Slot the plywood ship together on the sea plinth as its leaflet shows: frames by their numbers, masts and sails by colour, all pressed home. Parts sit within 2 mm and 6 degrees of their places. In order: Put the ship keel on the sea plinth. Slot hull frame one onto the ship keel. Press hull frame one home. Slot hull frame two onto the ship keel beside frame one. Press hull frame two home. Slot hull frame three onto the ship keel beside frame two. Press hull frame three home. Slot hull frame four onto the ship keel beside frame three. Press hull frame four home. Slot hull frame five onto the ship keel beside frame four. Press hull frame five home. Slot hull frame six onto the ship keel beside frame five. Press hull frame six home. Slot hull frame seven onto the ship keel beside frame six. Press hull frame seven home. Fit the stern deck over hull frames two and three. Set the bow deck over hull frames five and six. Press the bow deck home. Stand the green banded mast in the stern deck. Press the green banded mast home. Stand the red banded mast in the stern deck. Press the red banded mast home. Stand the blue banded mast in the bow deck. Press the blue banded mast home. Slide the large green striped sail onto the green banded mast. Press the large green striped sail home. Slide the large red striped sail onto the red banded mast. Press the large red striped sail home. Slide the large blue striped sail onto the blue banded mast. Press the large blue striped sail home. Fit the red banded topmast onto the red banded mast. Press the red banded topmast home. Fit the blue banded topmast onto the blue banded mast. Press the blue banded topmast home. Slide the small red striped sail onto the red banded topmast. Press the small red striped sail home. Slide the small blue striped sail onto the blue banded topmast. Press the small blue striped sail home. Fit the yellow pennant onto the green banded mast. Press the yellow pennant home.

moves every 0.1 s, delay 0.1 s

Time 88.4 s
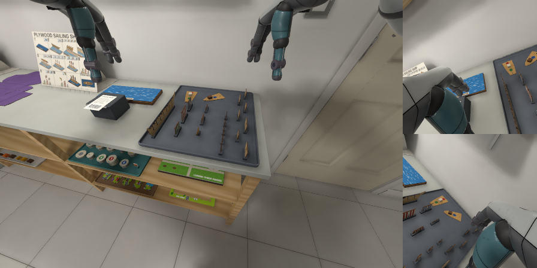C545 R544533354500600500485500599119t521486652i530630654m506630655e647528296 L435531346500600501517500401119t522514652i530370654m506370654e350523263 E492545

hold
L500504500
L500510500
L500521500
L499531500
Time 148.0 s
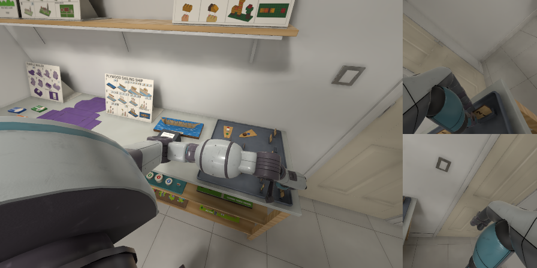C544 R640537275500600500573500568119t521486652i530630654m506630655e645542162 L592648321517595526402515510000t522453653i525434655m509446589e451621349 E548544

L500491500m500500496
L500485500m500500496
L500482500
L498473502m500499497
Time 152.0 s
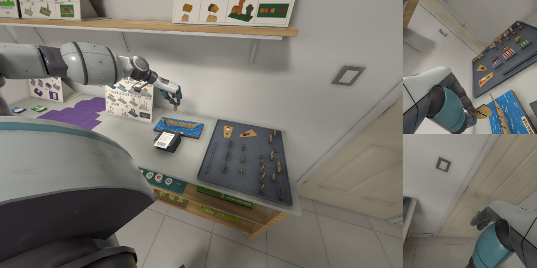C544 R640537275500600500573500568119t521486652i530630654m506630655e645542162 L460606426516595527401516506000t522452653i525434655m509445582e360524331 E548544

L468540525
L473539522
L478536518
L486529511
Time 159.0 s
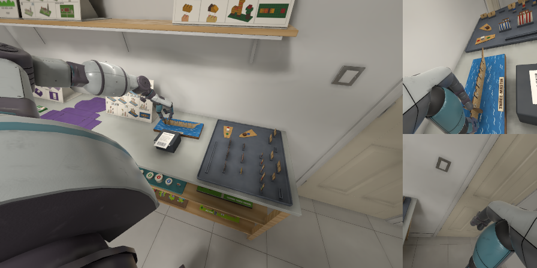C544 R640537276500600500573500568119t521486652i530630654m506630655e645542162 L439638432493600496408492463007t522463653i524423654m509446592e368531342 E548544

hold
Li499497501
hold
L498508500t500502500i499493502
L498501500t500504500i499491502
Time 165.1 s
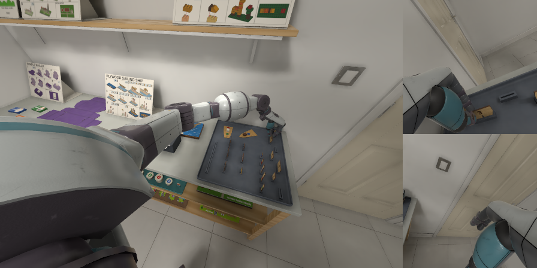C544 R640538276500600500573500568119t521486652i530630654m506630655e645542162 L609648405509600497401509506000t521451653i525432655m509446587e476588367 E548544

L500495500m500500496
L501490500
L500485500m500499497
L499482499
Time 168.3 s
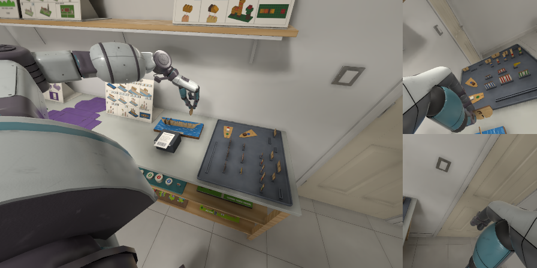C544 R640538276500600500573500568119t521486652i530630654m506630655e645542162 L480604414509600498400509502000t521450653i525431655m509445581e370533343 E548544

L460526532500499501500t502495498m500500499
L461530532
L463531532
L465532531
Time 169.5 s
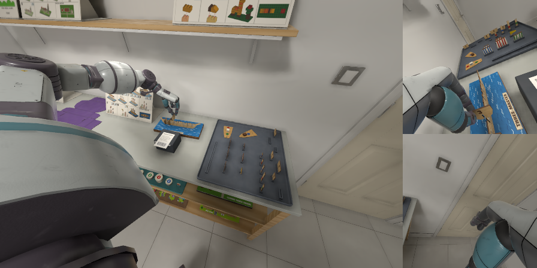C544 R640538276500600500573500568119t521486652i530630654m506630655e645542162 L452631436508600499400508501000t522450653i525432655m509445580e375541349 E548544

hold
L499501501500501499500
L498503501500501498500
L498504501500502498500
L498504501500502498500
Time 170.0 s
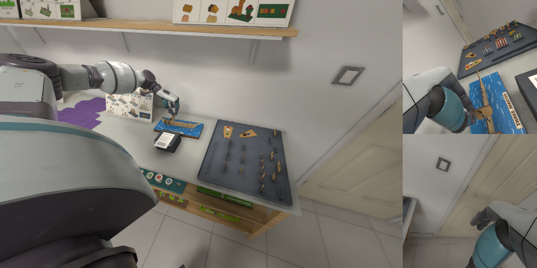C544 R640538276500600500573500568119t521486652i530630654m506630655e645542162 L452631437510599498401510502000t522450653i525432655m509445580e375541349 E548544

L500503500
L501503500
hold
L501502501
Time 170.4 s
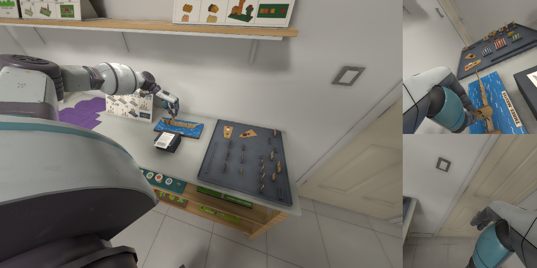C544 R640538276500600500573500568119t521486652i530630654m506630655e645542162 L452633437511599498401511503000t522450653i525432655m509445580e376542349 E548544

L500503500
L500504500
hold
L500501500
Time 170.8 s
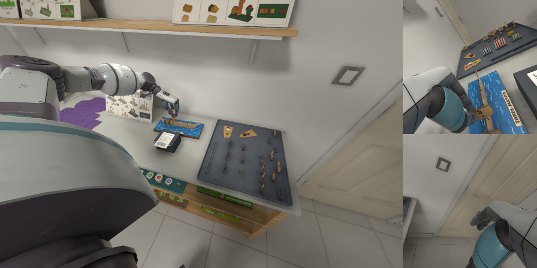C544 R640538276500600500573500568119t521486652i530630654m506630655e645542162 L452634437511599498401511503000t522450653i525432655m509445580e376542350 E548544

hold
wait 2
L500502499
L500505499499500500500
L500508500
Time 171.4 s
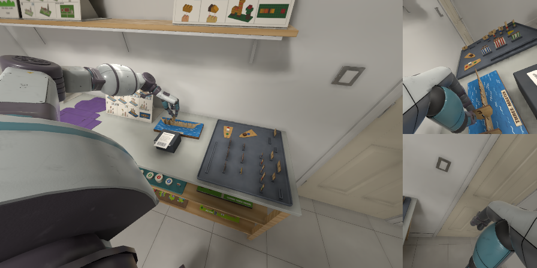C544 R640538276500600500573500568119t521486652i530630654m506630655e645542162 L452634437511599498401511503000t522450653i525432655m509445580e376543350 E548544

L500508500
L500507500
L499505500
L499505500
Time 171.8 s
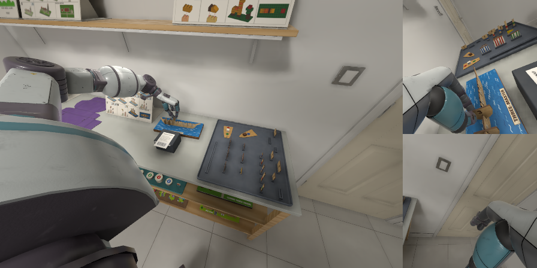C544 R640538276500600500573500568119t521486652i530630654m506630655e645542162 L452637437511599497401512503000t522450653i525432655m509445580e377544350 E548544

L500506500
L500508500
L500510500
L500510500
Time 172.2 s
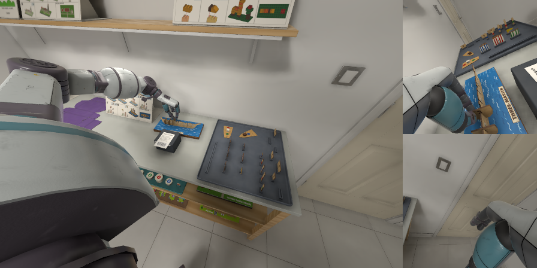C544 R640538276500600500573500568119t521486652i530630654m506630655e645542162 L452640437511599497401511503000t522450653i525432655m509445580e378545351 E548544

L500507500
hold
hold
hold
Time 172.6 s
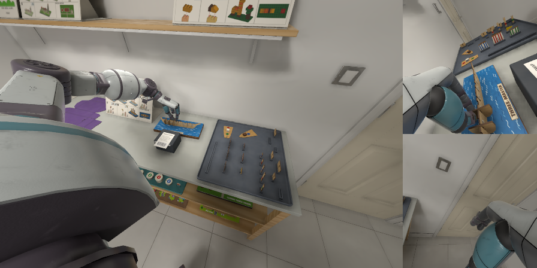C544 R640538276500600500573500568119t521486652i530630654m506630655e645542162 L452642437511599498401512503000t522450653i525432655m509445580e378546351 E548544

Lt501498500i500503499
Lt501500500i500501500
Lt500501500i500499500
Li500499500
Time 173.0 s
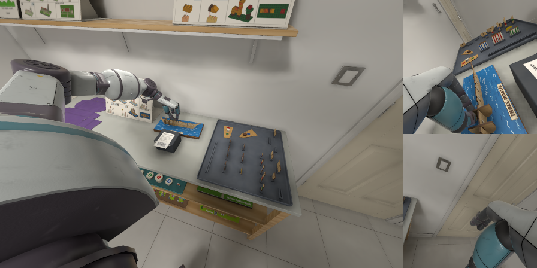C544 R640538276500600500573500568119t521486652i530630654m506630655e645542162 L452642437511599497401511503000t522451653i525431655m509445580e378546351 E548544

Lt500501500i500499500
Lt500501500i500499500
Lt500505500i499495500m500500501
Lt500509500i499492500m500502504
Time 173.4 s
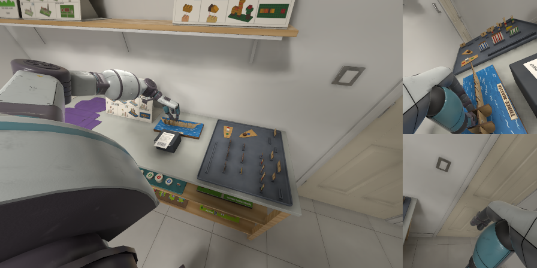C544 R640538276500600500573500568119t521486652i530630654m506630655e645542162 L452642437511599497401511503000t522454653i525429655m509445581e378546351 E548544

Li499493500m500503506
Lt500508501m500500509
Lt500508501
Lt500509501m500498504
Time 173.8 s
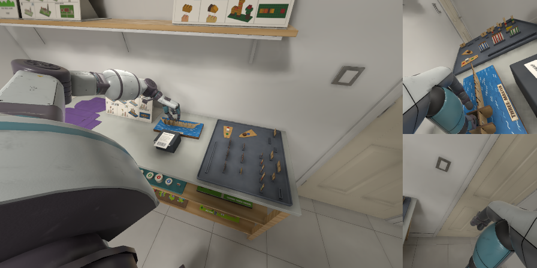C544 R640538276500600500573500568119t521486652i530630654m506630655e645542162 L452642437511599497401512503003t522457652i524422655m509446590e378546352 E548544

L498500500t499510502m500500503
Lt499510502m500500502
L498496501t499510502
L498488501t499509502
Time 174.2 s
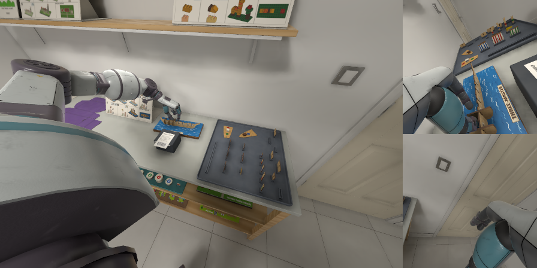C544 R640538276500600500573500568119t521486652i530630654m506630655e645542162 L452642437511599497401511503007t522461653i524422655m509446593e378546351 E548544

L497483500500498501500t499509502
L496482498500495502500
L496487495500492504500t500504500
L495493493499488506500t501497499
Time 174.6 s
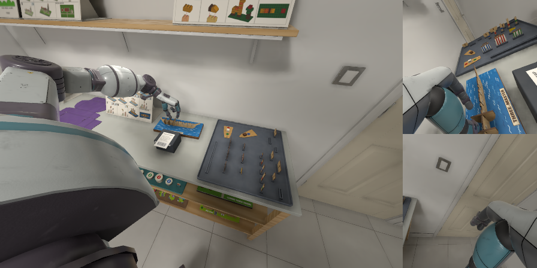C544 R640538276500600500573500568119t521486652i530630654m506630655e645542162 L451635436508600498400508497016t521469655i524422655m509446593e375541349 E548544

L494499492499485508500t501494499
L494500492499484508500t501494499
L494500492499484508500
L495499492499486507500t500498500
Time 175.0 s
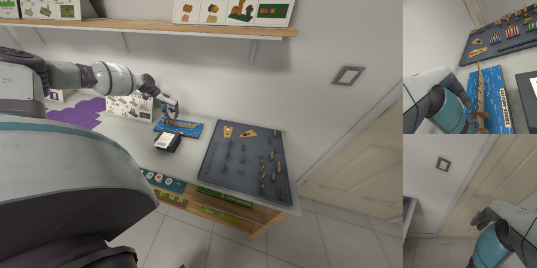C544 R640538276500600500573500568119t521486652i530630654m506630655e645542162 L448635432497600496403497475009t522463653i524422655m509446593e371535344 E548544

L496500494500489505500
L498503496500493503500
L498506498500496502500
L499509499
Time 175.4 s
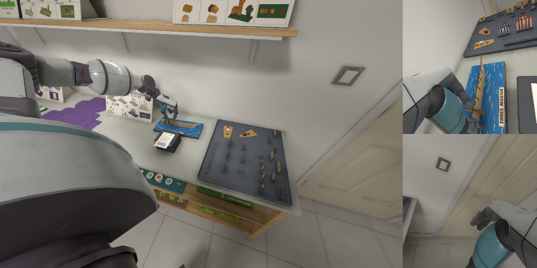C544 R640538276500600500573500568119t521486652i530630654m506630655e645542162 L447636431492600495407491464009t522463654i524422655m509446593e369532343 E548544

L500510500
L500511500
L499511499
L498511499499500501500i499497501
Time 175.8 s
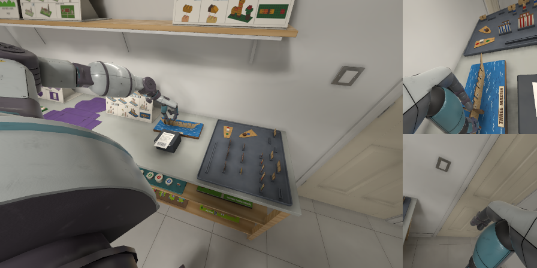C544 R640538276500600500573500568119t521486652i530630654m506630655e645542162 L447638431493600496407492463007t522463654i524424654m509446593e370532344 E548544

Li499496501
hold
Li499495502
L498505499t500503500i499491502
L498497500t500504500i498489502
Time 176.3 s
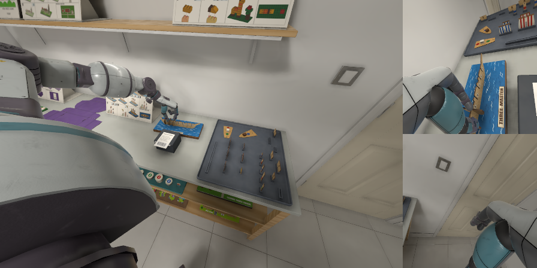C544 R640538276500600500573500568119t521486652i530630654m506630655e645542162 L447638431493600496407492463008t522463654i524423655m509446593e369532344 E548544

L504486497i498489501e496499496
L516474493500501501500i499491500e496497496
L530472485500502500500i500501499e498495497
L542480478500504499500i501504500
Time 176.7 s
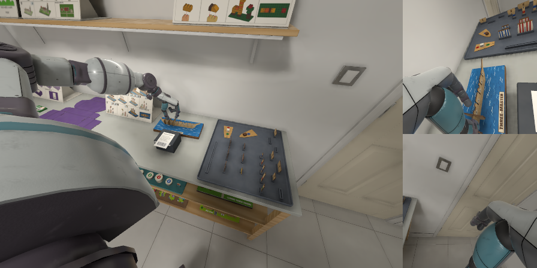C544 R640537275500600500573500568119t521486652i530630654m506630655e645542162 L453629428492600496407491464017t522466654i522413655m509446593e368530342 E548544

L549492474499505498500i501504500
L552496475499505497500i500503500
L552500475499505498500
L552501474500505498500
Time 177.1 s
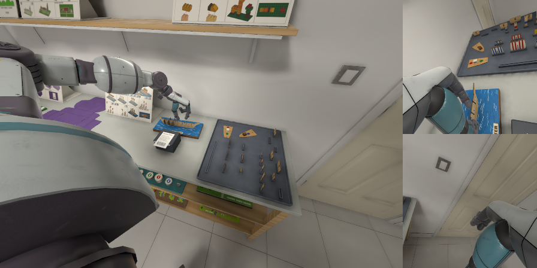C544 R640537275500600500573500568119t521486652i530630654m506630655e645542162 L473627417494600495405493471015t521467654i523418655m509446593e371534345 E548544

L552500474500504498500
L552500474500504498500
L552501473500504498500
L552501473500504497500
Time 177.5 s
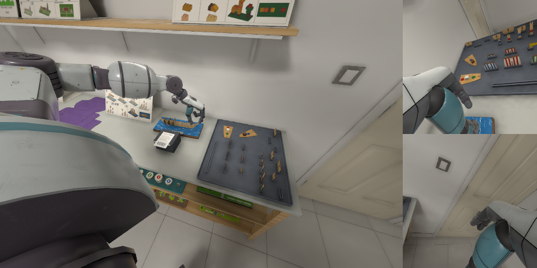C544 R640537275500600500573500568119t521486652i530630654m506630655e645542162 L495627407496600496403495476015t521467654i523418655m509446593e377542351 E548544

L552501474500504497500
L552501474500504498500e524524516
L552501473500505498500e529525517
L552499474500505498500
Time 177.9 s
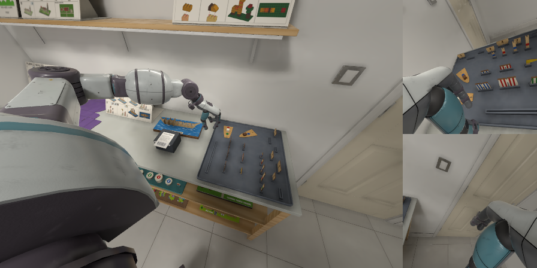C544 R640537276500600500573500568119t521486652i530630654m506630655e645542162 L517627396499600496402498482015t522467654i523418655m509446593e387553358 E548544

L551502473500504498500
L552501474500504498500
L552500474500504498500
L552501474501504498500
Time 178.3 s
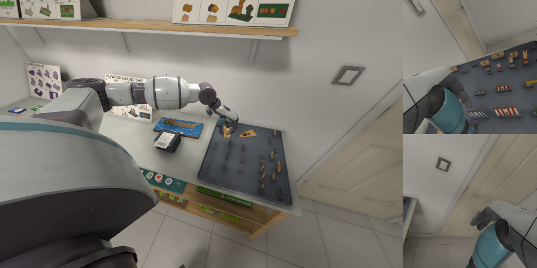C544 R640537276500600500573500568119t521486652i530630654m506630655e645542162 L539628386501600496401500488015t522467654i523418655m509446593e402565364 E548544

L552500473501504498500
L552501473501504498500e543521511
L552500474500504497500
L552500474501504497500
